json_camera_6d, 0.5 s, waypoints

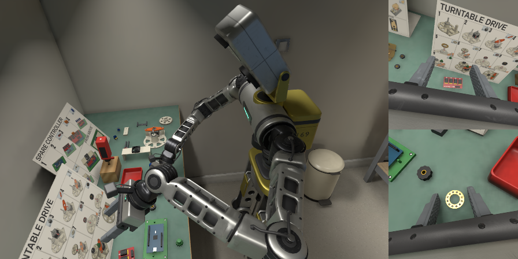R -178 267 1116, -39 92 0, -79 -34 50, 52. L -222 244 643, -70 63 33, -17 -60 79, 66. Base. Camera 902, -6 -79 -61
{"right": {"position": [-0.178, 0.267, 1.116], "rotation": [-0.466, -0.195, -0.863, -0.793, -0.341, 0.505], "gripper": 0.052}, "left": {"position": [-0.222, 0.244, 0.643], "rotation": [-0.690, -0.496, -0.527, -0.172, -0.595, 0.785], "gripper": 0.066}, "base": [0.000, 0.000, 0.000]}

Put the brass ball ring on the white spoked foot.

{"right": {"position": [-0.178, 0.267, 1.116], "rotation": [-0.467, -0.195, -0.863, -0.792, -0.342, 0.506], "gripper": 0.023}, "left": {"position": [-0.222, 0.244, 0.643], "rotation": [-0.690, -0.496, -0.527, -0.172, -0.595, 0.785], "gripper": 0.066}, "base": [0.000, 0.000, 0.000]}
